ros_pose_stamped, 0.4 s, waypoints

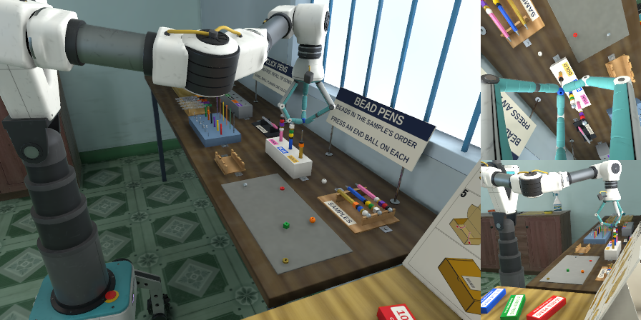R 702 -45 136, 0 0 -100, -62 78 0, 9, tips 0 -11 166, 9 6 167, -10 6 167. Base. Camera 332 -883 506, 19 87 -46, 98 -22 0
pose: {position: {x: 0.7020, y: -0.0448, z: 0.1365}, orientation: {x: -0.328, y: 0.945, z: 0.000, w: 0.001}}
gripper: {position: 0.0094}
thumb: {thumb_x: 0.0000, thumb_y: -0.0106, thumb_z: 0.1661}
index: {index_x: 0.0094, index_y: 0.0056, index_z: 0.1671}
middle: {middle_x: -0.0102, middle_y: 0.0057, middle_z: 0.1669}
base: {forward: 0.0000, left: 0.0000, turn_left: 0.000}

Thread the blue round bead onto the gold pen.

pose: {position: {x: 0.7035, y: -0.0405, z: 0.1362}, orientation: {x: -0.329, y: 0.944, z: 0.000, w: 0.002}}
gripper: {position: 0.0000}
thumb: {thumb_x: 0.0000, thumb_y: -0.0079, thumb_z: 0.1648}
index: {index_x: 0.0044, index_y: 0.0026, index_z: 0.1647}
middle: {middle_x: -0.0052, middle_y: 0.0027, middle_z: 0.1646}
base: {forward: 0.0001, left: 0.0000, turn_left: 0.000}
